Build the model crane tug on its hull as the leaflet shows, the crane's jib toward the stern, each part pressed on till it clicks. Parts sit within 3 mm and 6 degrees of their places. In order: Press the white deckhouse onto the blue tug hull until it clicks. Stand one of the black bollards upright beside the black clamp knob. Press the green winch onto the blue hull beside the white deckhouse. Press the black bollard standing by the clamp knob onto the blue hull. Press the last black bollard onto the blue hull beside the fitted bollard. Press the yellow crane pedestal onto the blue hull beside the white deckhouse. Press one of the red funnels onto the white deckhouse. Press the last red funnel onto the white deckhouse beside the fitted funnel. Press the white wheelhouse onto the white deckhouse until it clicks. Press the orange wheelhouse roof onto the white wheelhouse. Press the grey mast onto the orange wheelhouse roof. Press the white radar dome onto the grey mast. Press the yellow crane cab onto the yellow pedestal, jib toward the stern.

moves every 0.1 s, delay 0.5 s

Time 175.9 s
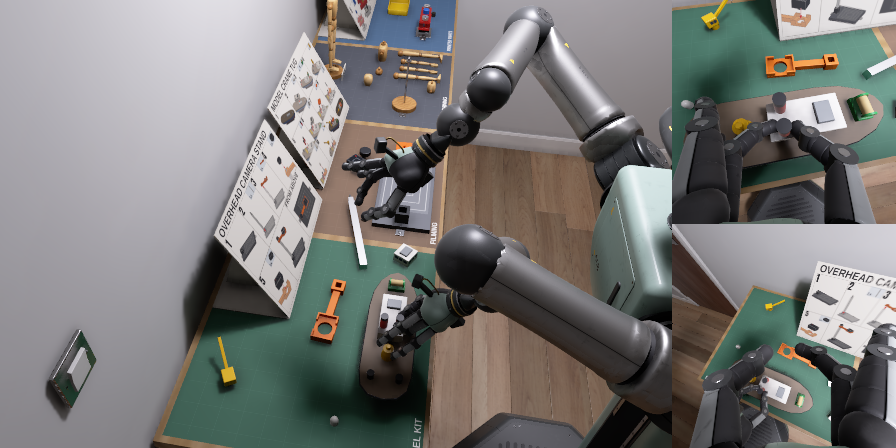C546 R515703457432571482473499596024t500478644i523599632m500520646r477602629e599651535 L538770438435573523540506592011t500515644i523416643m500487646r477421645e550662388

L502510498t500467478m500552456
L502512497
L502514497
L500500499500500499500
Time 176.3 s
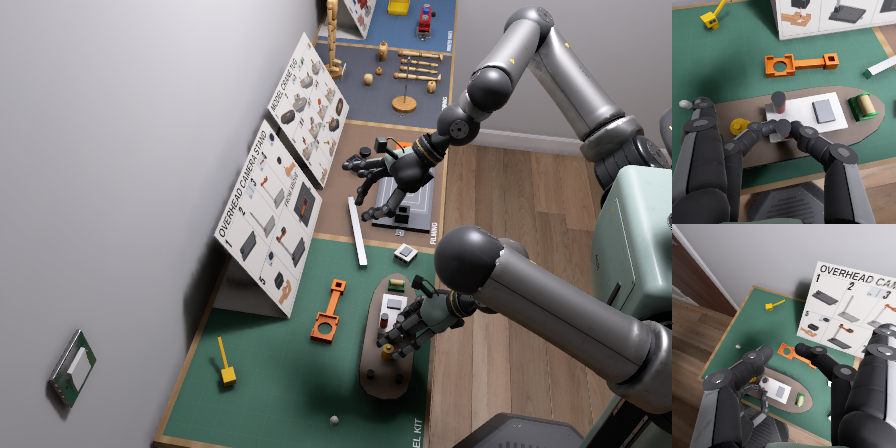C546 R515703457431571482473498596024t500478644i523599632m500520646r477602629e599651535 L538771439435572523540506592009t500513643i523415642m500487646r477420644e550663389

L501499498
hold
hold
hold
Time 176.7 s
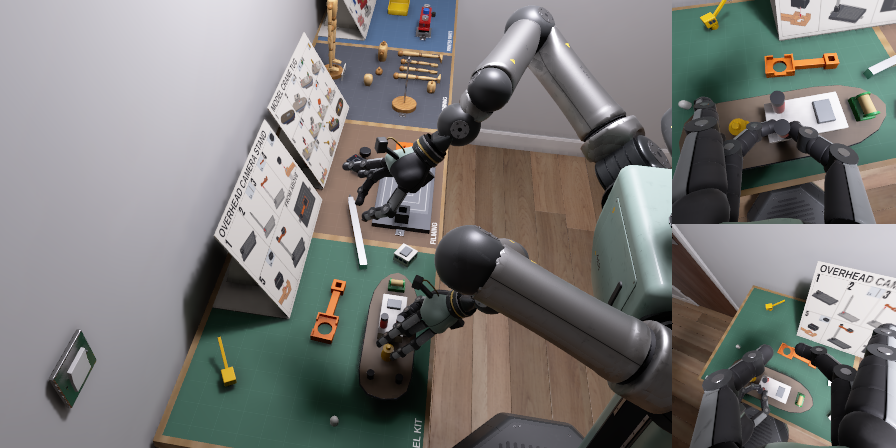C546 R516703457431571482473498596024t500478644i523599632m500520646r477602629e599651535 L538771439434572523540507592008t500512642i523416643m500486646r477422645e550664390

hold
L502498497500500499500
L502496497
L502496497
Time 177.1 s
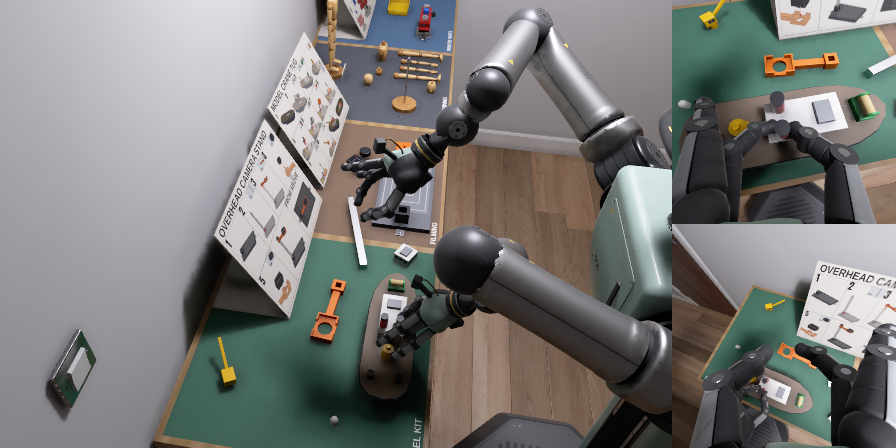C546 R515703457432571482473499596024t500478644i523599632m500520646r477602629e599651535 L538771439435573523540506592008t500512642i523416643m500486646r477422645e550663389

Lt500466477m500551456
hold
R502499498
Lt500473484i500496498m500543470
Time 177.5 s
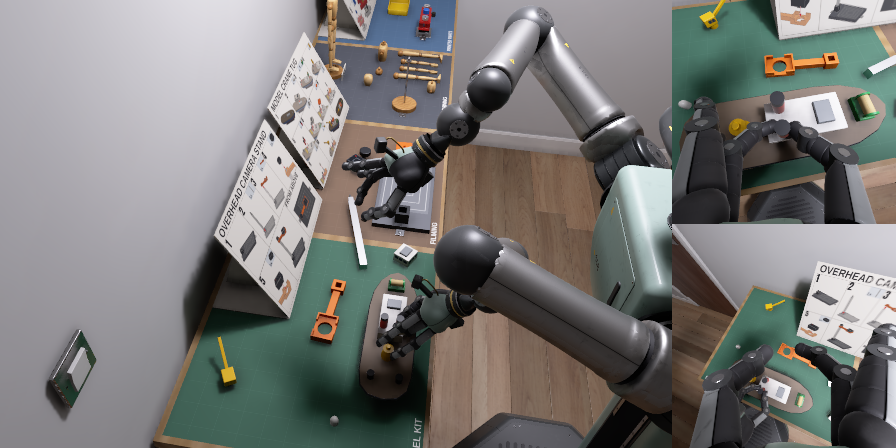C546 R515703457432571482473499596024t500478644i523599632m500520646r477602629e599651535 L538771439436573523540506592008t500513643i523416643m500487646r477422645e550663389

Lt500490496i500499499m500517493
L502497497t500501500i500501500m500500501
Li500501501m500499500
Lt500500499i500503502
